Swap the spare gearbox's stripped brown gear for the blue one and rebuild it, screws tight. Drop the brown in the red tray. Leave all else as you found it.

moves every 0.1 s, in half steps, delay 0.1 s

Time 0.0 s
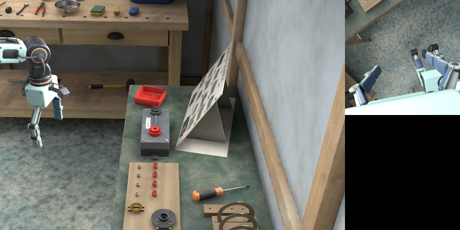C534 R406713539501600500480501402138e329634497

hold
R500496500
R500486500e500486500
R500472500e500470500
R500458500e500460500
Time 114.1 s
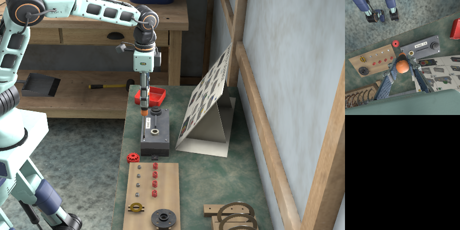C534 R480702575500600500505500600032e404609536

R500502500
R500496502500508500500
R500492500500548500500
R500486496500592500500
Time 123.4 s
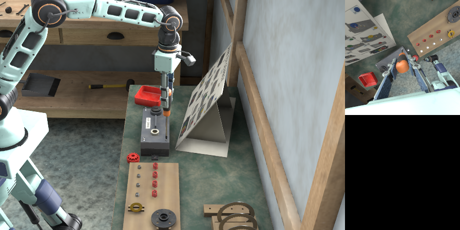C534 R498702576500600500462500408032e416615548

R502500502500616500500
R504500500500614500500
R504500500500614500500
R504502502498612500500
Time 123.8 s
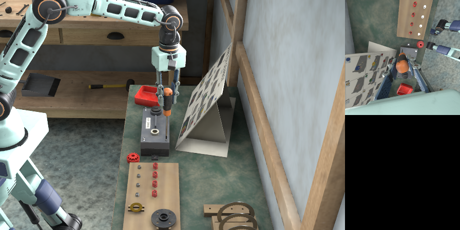C534 R499702576500600500405500470032e415615553

R502502502498612500500
R500500502498606498500
R500500498500566498500e498498502
R500500498500524500500
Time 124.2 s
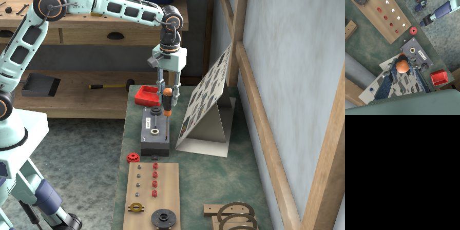C534 R499702576500600500411500546032e415615557

R502500498
hold
hold
R498504500500500500500
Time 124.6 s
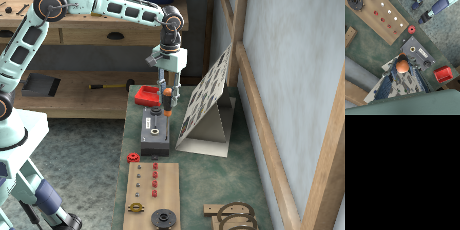C534 R499703576500600500413500550032e415615557

R498510500500496500500
R500508500500476500500
R498506502500450500500
R498506498502418500500
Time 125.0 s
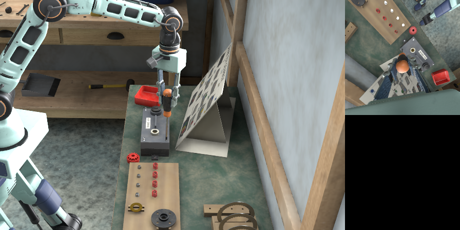C534 R499703576500600500408500538032e415615556

R498508498502392502500
R500508498502382502500
R496508500500378500500
R496508500500380500500
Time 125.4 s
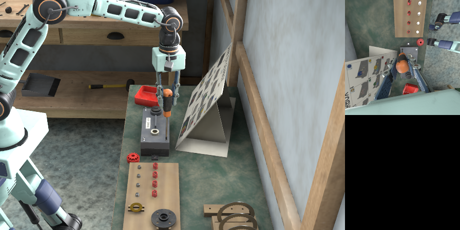C534 R498703576500600500408500462032e416615553

R500508496502378502500
R500508494502380502500
R502506496502378502500
R500508498500378500500
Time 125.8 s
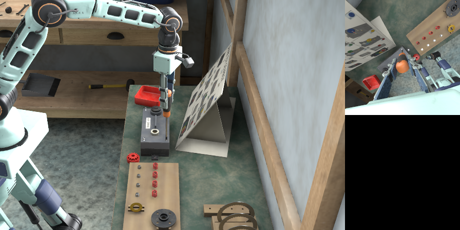C534 R498703575500600500472500404032e416615549

R500508498500378500500e509506472
R500508496502378500500
R504508496502380502500
R504508498500380502500
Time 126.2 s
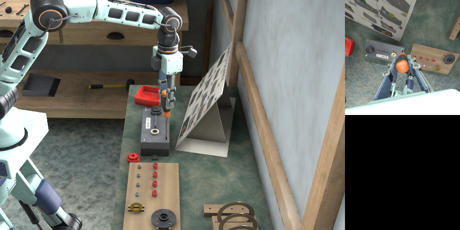C534 R498703575501600500558500418032e417616543

R502508500500378500500
R502508498502378500500
R506508498502380502500
R504508502500378502500
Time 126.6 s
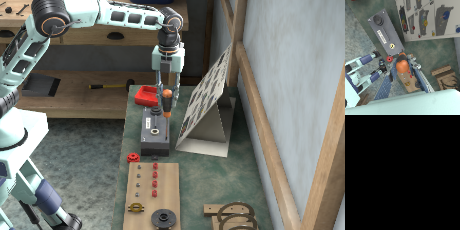C534 R499703575501600500600499495032e420618539

R502506502500380500500e516518469
R502506500502380500500
R504506500502388502500
R504498500502430502500
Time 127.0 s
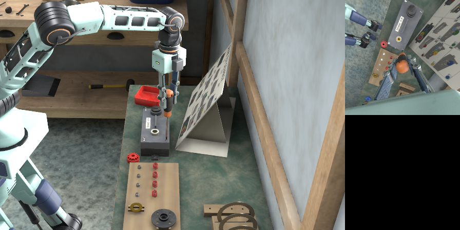C534 R499703575500600500567500575032e423621533

R500492502500482500500
R500490500500544500500
R496494498500590498500
R496498496500608498500
